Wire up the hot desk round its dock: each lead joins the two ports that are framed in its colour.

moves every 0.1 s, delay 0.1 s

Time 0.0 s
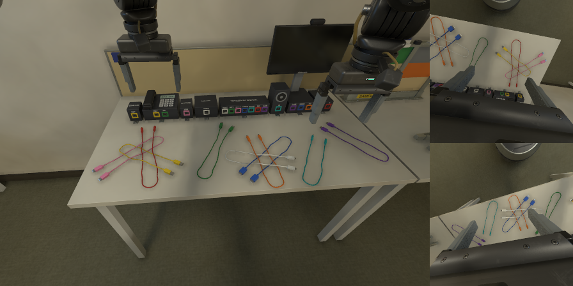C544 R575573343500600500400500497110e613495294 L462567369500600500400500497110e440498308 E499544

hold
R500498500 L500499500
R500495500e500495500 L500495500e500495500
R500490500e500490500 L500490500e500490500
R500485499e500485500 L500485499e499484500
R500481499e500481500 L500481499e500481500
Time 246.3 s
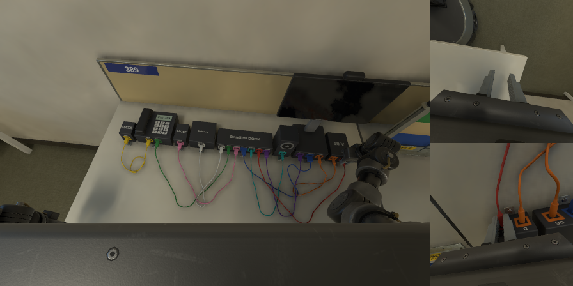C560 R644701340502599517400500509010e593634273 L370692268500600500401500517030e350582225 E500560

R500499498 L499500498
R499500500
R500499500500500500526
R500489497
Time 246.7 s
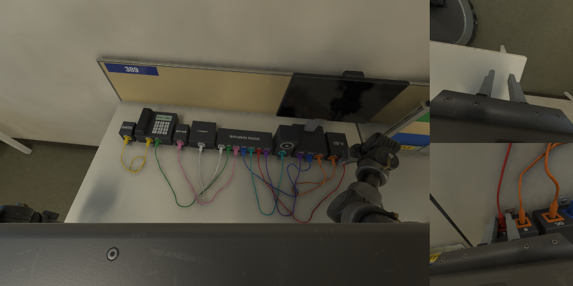C560 R644700340502599517400500509023e593634273 L370692268500600500401500517030e350582225 E500560

R500478490
R502473474503500500500
R506475458507500500500
R512476450509500499500
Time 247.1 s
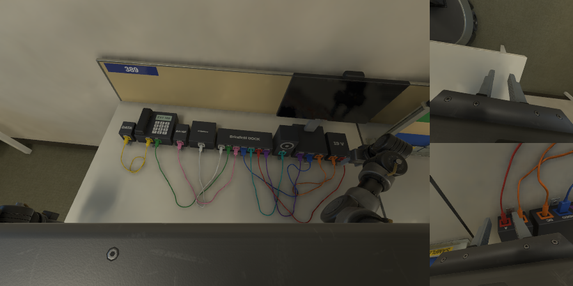C560 R645690330502598522400500509045e585637268 L370692268500600500401500517030e349582225 E500560

R518476450509500499500
R520476455508501499500
R519477459507501499500
R514482469504500499500
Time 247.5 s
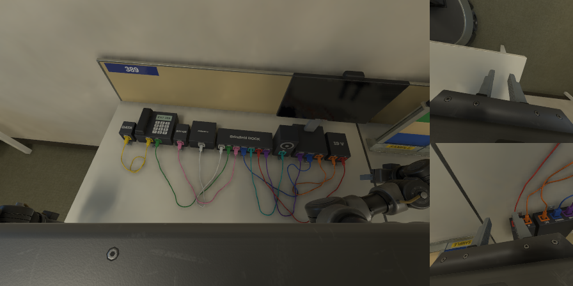C560 R653680311503594534400500510045e577637273 L370692268500600500401500517030e350582225 E500560

R510488478502500500500
R506494489
R503498496500500500500
hold
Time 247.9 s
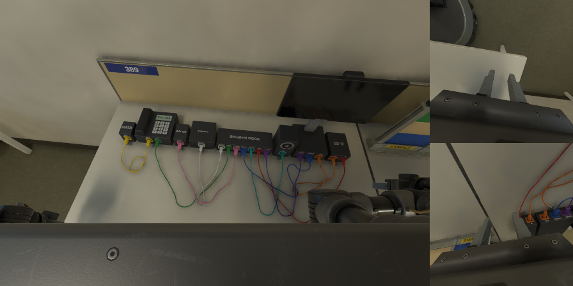C560 R655677306503593536400500510045e578635277 L370692268500600500401500517030e349582225 E500560

hold
hold
hold
hold
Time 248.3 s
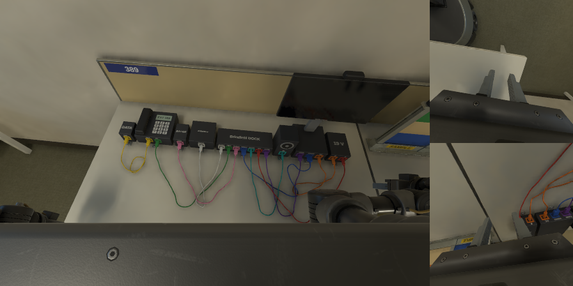C560 R655677306504593535400500510045e578635277 L370692268500600500401500517030e350582225 E500560

hold
hold
hold
